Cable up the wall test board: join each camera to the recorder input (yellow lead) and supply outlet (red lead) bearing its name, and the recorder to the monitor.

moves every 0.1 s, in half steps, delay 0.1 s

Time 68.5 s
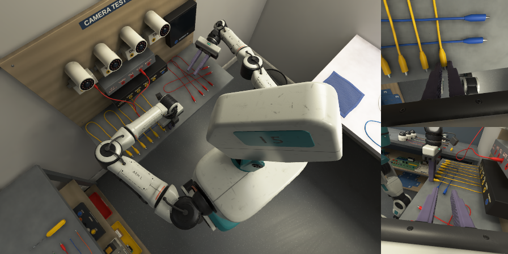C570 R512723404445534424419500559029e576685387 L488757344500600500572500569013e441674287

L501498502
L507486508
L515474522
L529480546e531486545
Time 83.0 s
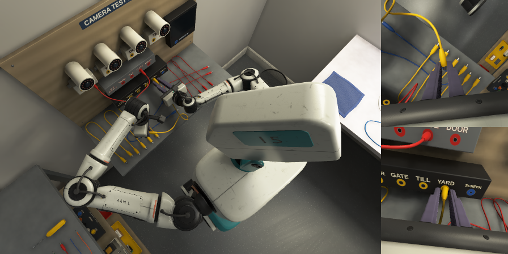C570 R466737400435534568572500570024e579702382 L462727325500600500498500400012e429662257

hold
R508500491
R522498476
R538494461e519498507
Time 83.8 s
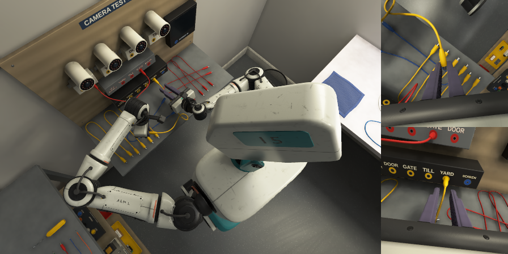C570 R478735388432534565569500572024e586702384 L462728325500600500498500400012e429662257

R572474415502456499500
R548470406500450500504
R511464394498452501500
R478464388500460500500
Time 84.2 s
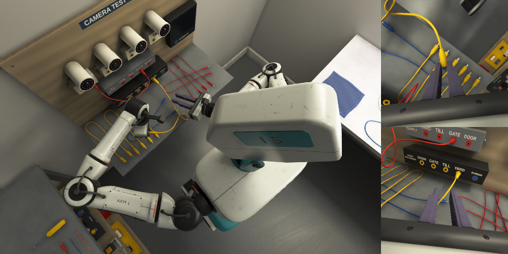C570 R492729370416534543546500589024e606697388 L462727325500600500498500400012e429662257

R458464390500468500500e439488506
R450466392500470500500e421486503
R451466394500472500500e418484500
R452468398500474500500
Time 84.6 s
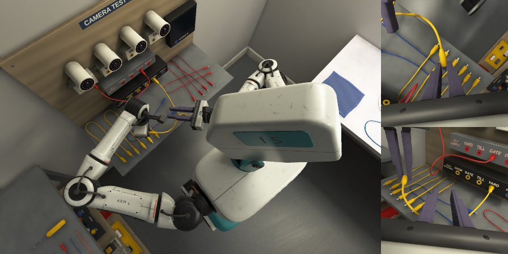C570 R484722346408534520521500598028e596693389 L462728325500600500498500400012e429662257

R450476406500476500500
R455492428498480501500
R463514461498488501500
R477520486
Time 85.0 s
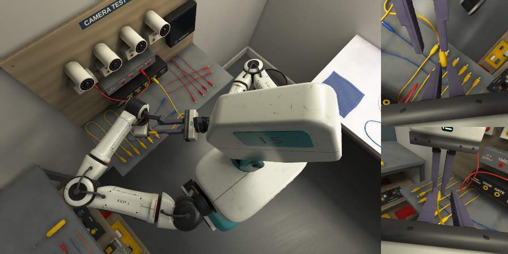C570 R474717326406534504504500600028e579691386 L462727325500600500498500400012e429662257

R491512497
hold
hold
hold
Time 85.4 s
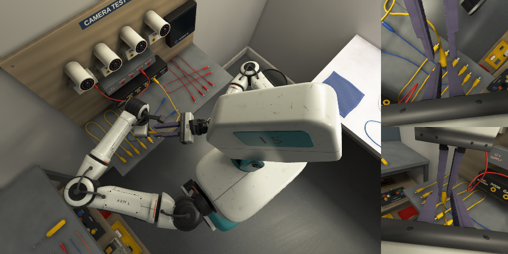C570 R470720324406534502502500600028e577693385 L462727325500600500498500400012e429662257

hold
R494512502500498500500
R488524502501498498500
R488528502501498498500
R489526499499498498500
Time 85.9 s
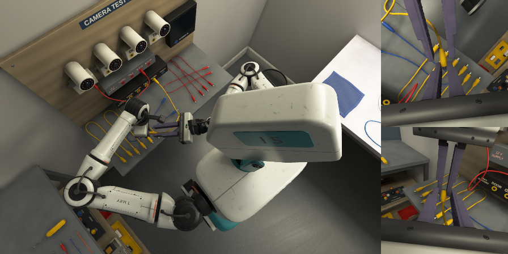C570 R469722325406535501501500600028e577694385 L462727325500600500498500400012e429662257

R492520500
R492514500
hold
R498502501500500500472
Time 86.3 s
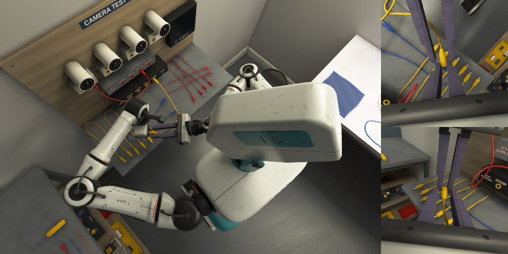C570 R467727325406535500500500600028e576696384 L462727325500600500498500400012e429662257

R500500500
hold
hold
hold
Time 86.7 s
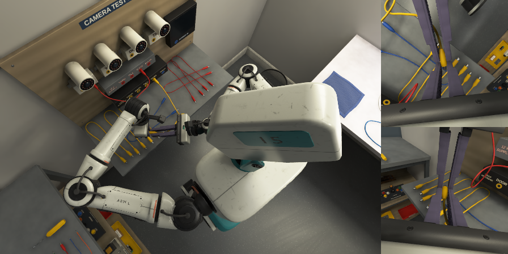C570 R467727325406535500500500600013e576696384 L462727325500600500498500400012e429662257

hold
L499500498500500500514
hold
hold
L500500500
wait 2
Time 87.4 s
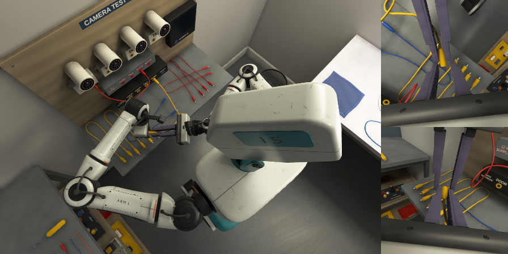C570 R467727325406535500500500600012e576696384 L462727325500600500498500400026e429662257

L494492500
L480480498
L466476483
L452484458
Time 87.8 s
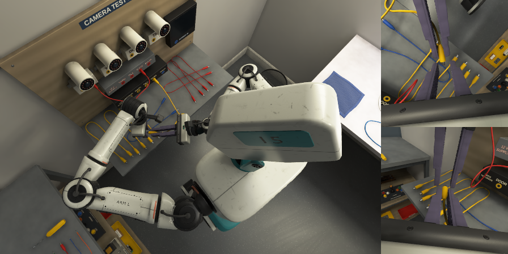C570 R467727325406535500500500600012e576696384 L459725324500600500498500400026e429661256

R500490500500502500500 L441492437
R501470502500506500500 L433496426
R501442504500514500500 L433496424
R503418510500520500500 L438498427
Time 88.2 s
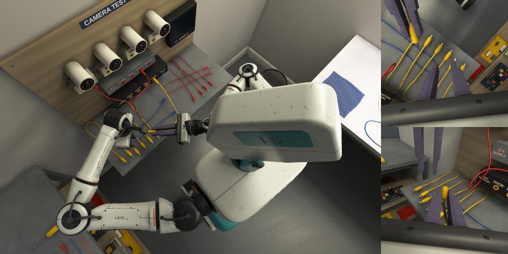C570 R467723325407535503503500600012e575695384 L446723311500600501498501400026e427663240

R501404516501524502500 L448498439
R498396521501528502500 L462498457498500501500
R491394532501530502500 L476500476
R482398545501532502500 L490500488
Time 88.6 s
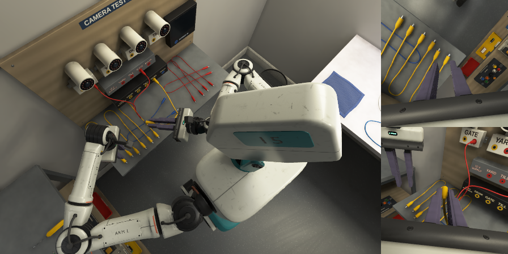C570 R467704328408535518519500598012e565686382 L437722300500600500498501400026e429665225

R464418559501534502500
R443448572500538500500
R428476579500540500500
R422496580501540502500
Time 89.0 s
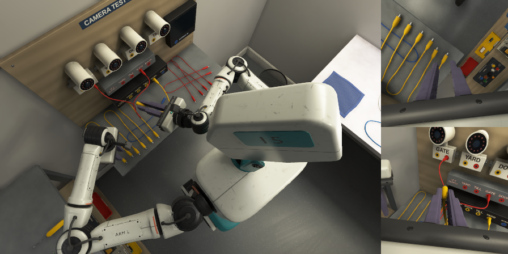C570 R458686343417535544547501588012e555675377 L435722298500600500498500400026e429665224

R424506580502538501500
R425508577502532501500
R428504572501522502500
R435504566501512502500
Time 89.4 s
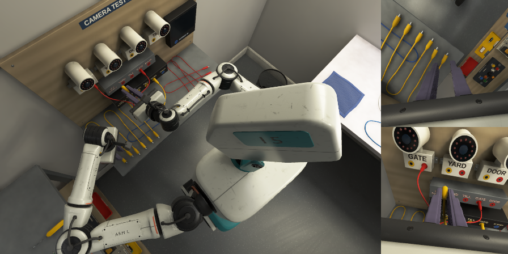C570 R441687360432534565569500573013e544673367 L435722298500600500498500400026e429665224

R446502556501506502500
R459500544
R473500527
R487500512
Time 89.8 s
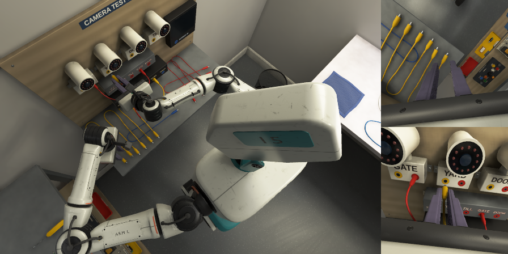C570 R431687371435534568572501569013e540672362 L435722298500600500498500400026e429665224

hold
hold
R495502506502500501500
R489504512505500503500
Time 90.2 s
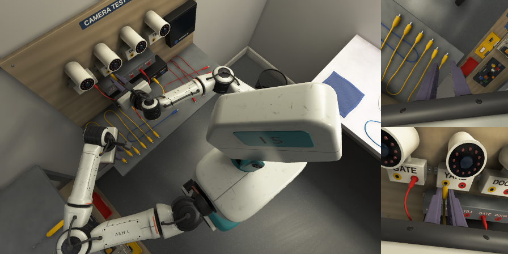C570 R430687372434534567572501570013e540673362 L435722298500600500498500400026e429665224

R487502512
R489500512
R491498511
R492500509
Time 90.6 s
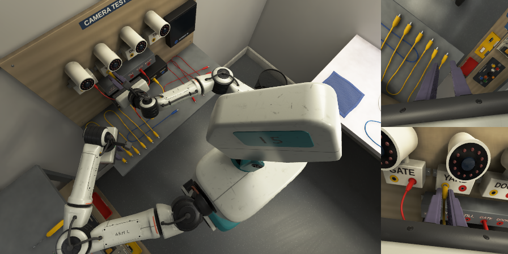C570 R427687374434532568572500569013e539673361 L435722298500600500498500400026e429665224

R494500506
hold
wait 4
R492500509
R489500512
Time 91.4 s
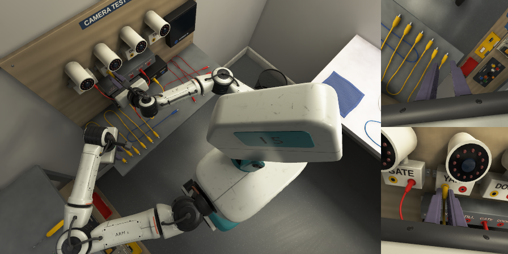C570 R427687375434532568572500569012e539673361 L435722298500600500498500400026e429665224

R488500514
R485500519
R484500522
R486500521
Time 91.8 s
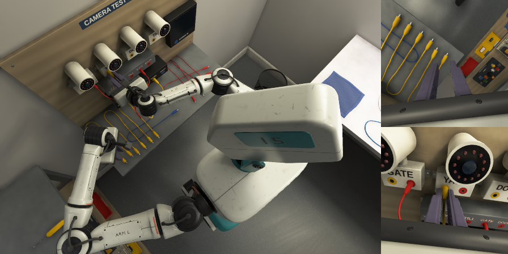C570 R426687376434532568572500570013e538673360 L436722298500600500498500400026e429665224

R484500522502500501500
R486500521
R490500516
R495500510
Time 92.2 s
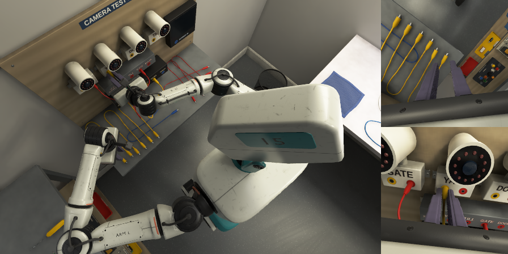C570 R426687376434532568572499570013e538673360 L436722298500600500498500400026e429665224

R499500502
R502500499
R503500497
L500500500
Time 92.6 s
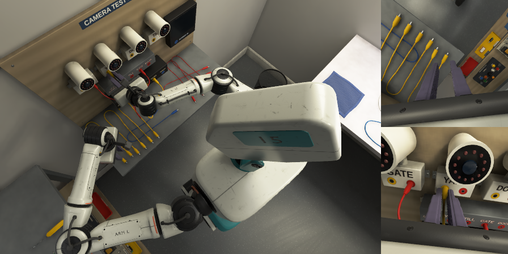C570 R426687376434531568572500570012e539673361 L435722298500600500498500400026e429665224

hold
hold
R503500497500500500511
hold
hold
R503500497
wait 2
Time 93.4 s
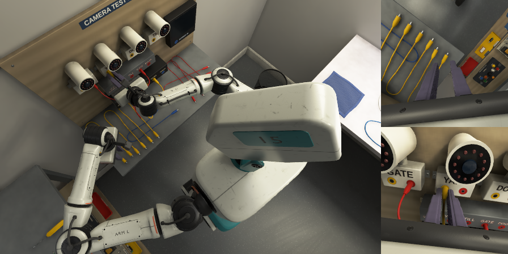C570 R426687376434531568572500570012e539673361 L435723298500600500498500400026e429665224

hold
hold
R508500491
R523498478
